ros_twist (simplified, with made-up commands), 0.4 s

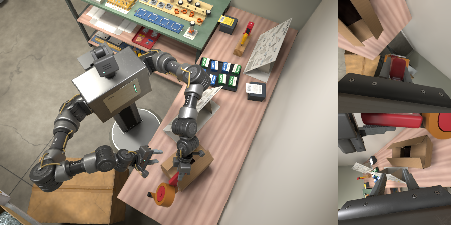R 520 -47 1226, 22 67 -71, 31 -74 -60, 47. L 654 -18 1227, 31 -43 -85, 76 -42 49, 22. Base. Camera 753 -124 2342, -32 22 -92, 60 80 -2

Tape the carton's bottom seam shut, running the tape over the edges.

right_twist: {linear: {x: -0.005, y: 0.150, z: -0.099}, angular: {x: -0.05, y: -1.07, z: 0.58}}
right_gripper: {position: 0.105}
left_twist: {linear: {x: 0.042, y: 0.004, z: 0.077}, angular: {x: 0.50, y: -0.43, z: -0.66}}
left_gripper: {position: 0.001}
cmd_vel: {linear: {x: 0.000, y: 0.000}, angular: {z: 0.000}}
